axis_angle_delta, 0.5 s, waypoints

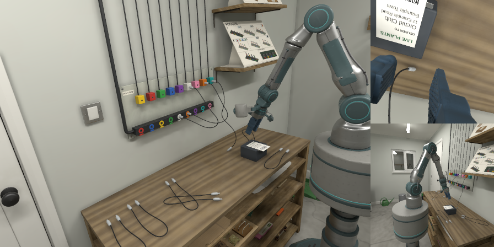R 489 96 189, 39 5 -92, 4 100 8, 44. Base. Camera -103 1182 716, 67 -66 -35, -72 -68 -9

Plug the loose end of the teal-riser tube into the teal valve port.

position: 7.2 -4.5 -1.3; rotation: 0.28 -0.87 0.40 34.2; gripper: 4.4
base: 0.0 0.0 0.0
